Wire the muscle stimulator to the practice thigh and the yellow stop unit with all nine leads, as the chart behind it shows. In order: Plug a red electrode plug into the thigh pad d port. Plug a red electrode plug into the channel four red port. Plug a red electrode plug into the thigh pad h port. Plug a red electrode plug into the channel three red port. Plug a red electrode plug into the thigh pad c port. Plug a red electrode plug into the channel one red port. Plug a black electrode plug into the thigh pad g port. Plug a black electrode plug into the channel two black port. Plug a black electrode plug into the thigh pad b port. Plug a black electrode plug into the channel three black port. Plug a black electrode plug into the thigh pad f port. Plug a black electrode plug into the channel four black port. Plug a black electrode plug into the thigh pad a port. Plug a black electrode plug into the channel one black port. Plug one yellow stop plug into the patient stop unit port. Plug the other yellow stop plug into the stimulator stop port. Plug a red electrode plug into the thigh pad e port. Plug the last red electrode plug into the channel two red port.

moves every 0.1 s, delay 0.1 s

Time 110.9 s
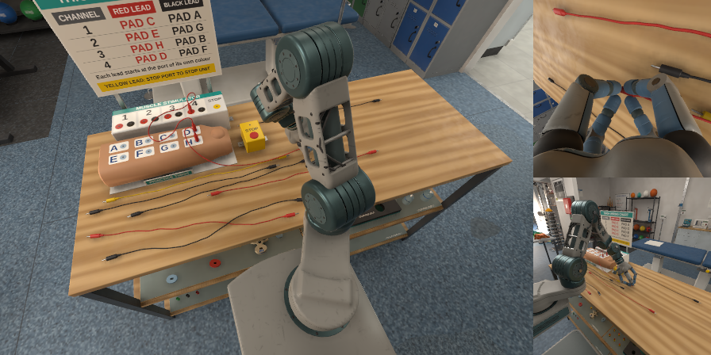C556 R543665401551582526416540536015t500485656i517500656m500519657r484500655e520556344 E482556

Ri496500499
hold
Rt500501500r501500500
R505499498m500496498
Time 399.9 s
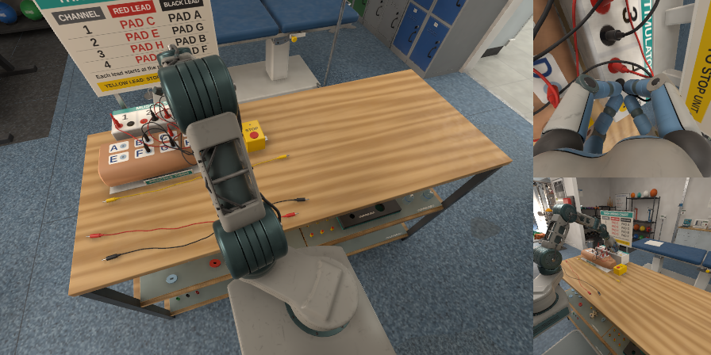C556 R443643423489584554564465568012t500487655i517500657m500518657r489500654e476560327 E482556

Rr501500500
hold
hold
Ri493500497
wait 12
R499501500
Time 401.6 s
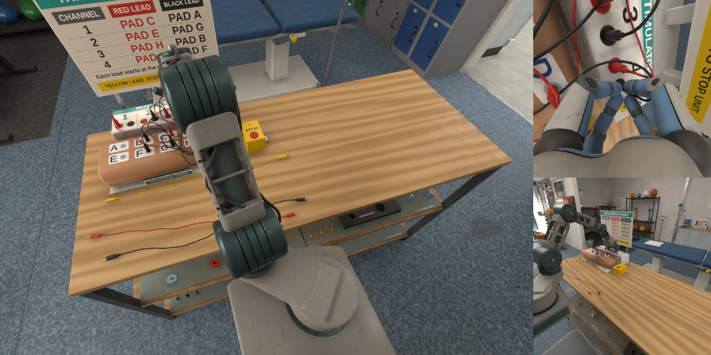C556 R443643423489584554564465568012t500487656i517500657m500518657r489500655e476560327 E482556

R497502500
hold
hold
R502502500
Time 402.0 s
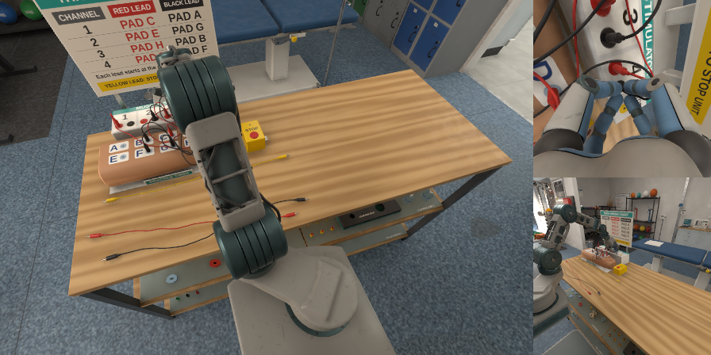C556 R442643423489584554564465568012t500487656i517500657m500518657r489500655e476560327 E482556

R504502501
R504501501
hold
R501501500
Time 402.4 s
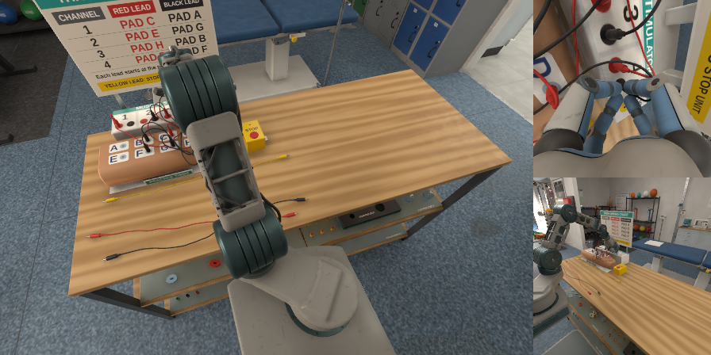C556 R443643423489584554564465568012t500487656i517500657m500518657r489500655e476560327 E482556

hold
hold
R498501500
R496501499
